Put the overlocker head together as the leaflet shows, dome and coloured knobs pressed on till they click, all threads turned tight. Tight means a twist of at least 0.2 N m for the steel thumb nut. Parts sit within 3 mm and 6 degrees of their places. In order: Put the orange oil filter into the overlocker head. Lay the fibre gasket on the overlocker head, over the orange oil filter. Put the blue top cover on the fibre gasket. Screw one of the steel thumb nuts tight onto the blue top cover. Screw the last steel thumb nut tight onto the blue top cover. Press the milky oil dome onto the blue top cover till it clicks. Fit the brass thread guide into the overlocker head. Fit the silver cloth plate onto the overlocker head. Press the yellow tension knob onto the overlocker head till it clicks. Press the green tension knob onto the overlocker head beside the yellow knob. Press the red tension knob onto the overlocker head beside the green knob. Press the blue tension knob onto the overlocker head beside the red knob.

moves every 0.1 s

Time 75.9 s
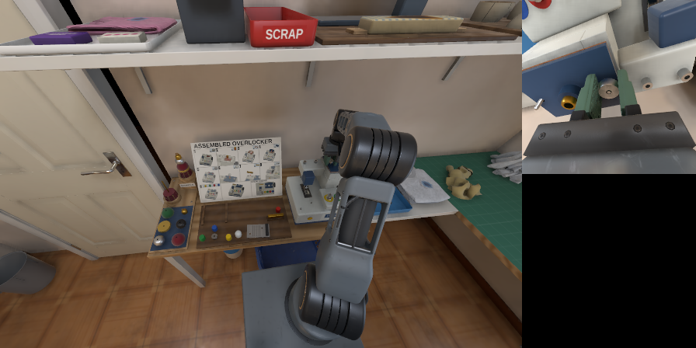C547 R574628385499600500400499506025e551551308

hold
hold
R500500500500500500510
R500500500500498500500
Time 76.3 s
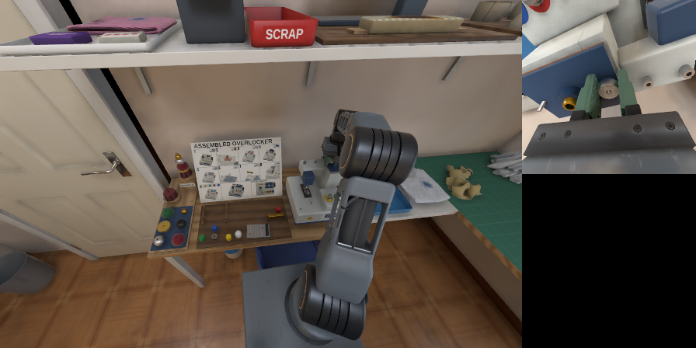C547 R574628385499600500400499508025e551551308

R500500500500491500500
R500500500500482500500
R500500500500467500500
R500500501500452500500
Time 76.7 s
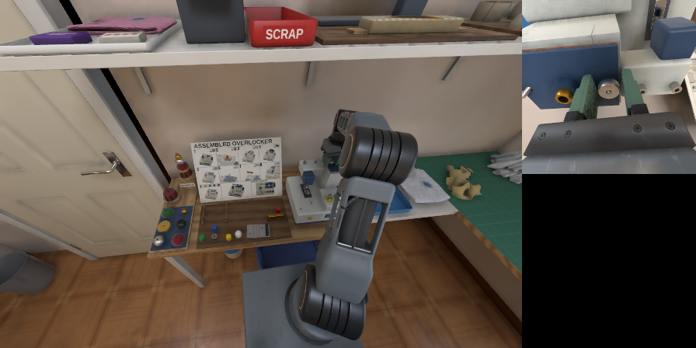C547 R574628385499600500404499471035e551551308

R500500501500446500500
R500500500500444500500
R500500499500444500500
R500500500500445500500
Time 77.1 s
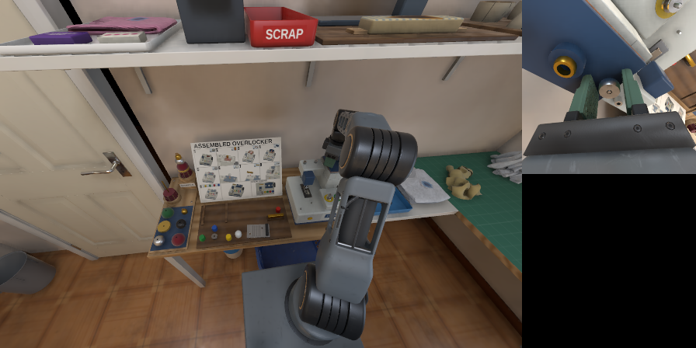C547 R574628385499600500457500410035e551551308

R500500500500444500500
R500500500500444500500
R500500500500444500500
R500500500500444500500
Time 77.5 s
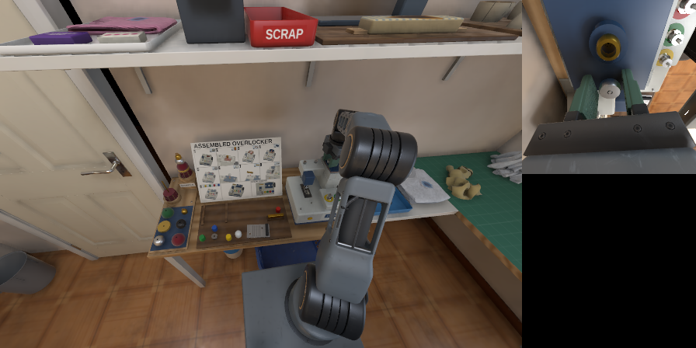C547 R574628385499600500537501407035e551551308

R500500500500444499500
R500500500500444499500
R500500500500444500500
R500500500500444500500
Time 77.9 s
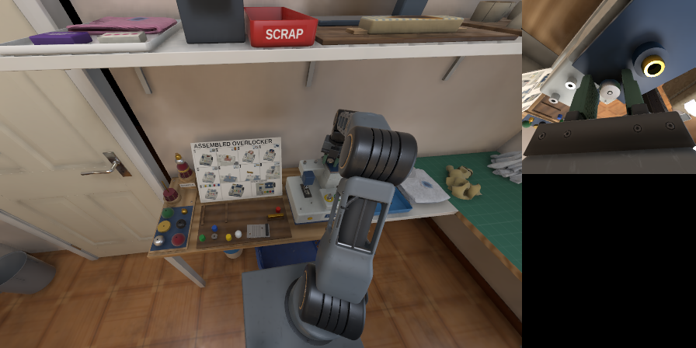C547 R574628385499600501594501465035e551551308

R500500500500444500500
R500500500499444500500
R500500500499444500500
R500500500500445500500
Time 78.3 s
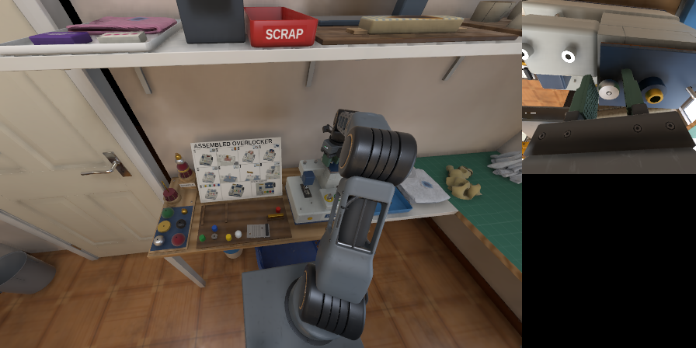C547 R574628385499600500589501546035e551551308

R500500500500444500500
R500500500500443500500
R500500500500444500500
R500500500500445500500
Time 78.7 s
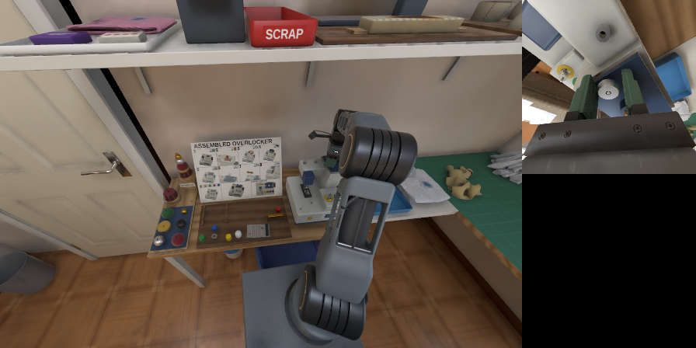C547 R574628385499600500526500597035e551551308

R500500500500445500500
R500500500500444500500
R500500500500444500500
R500500500500448500465
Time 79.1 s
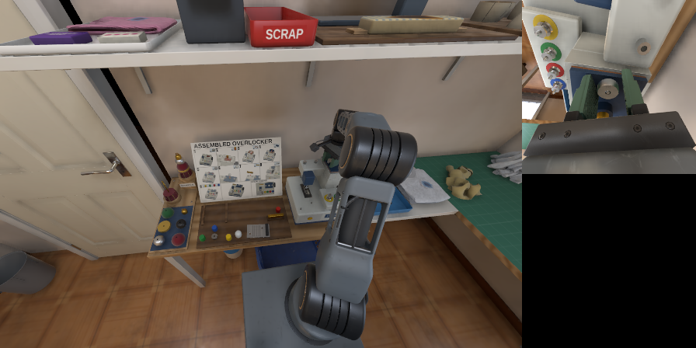C547 R574628385499600500446499584035e551551308

R500500500500468500500
R500500500500490500500
R500500500500506500500
R499500501500518500500
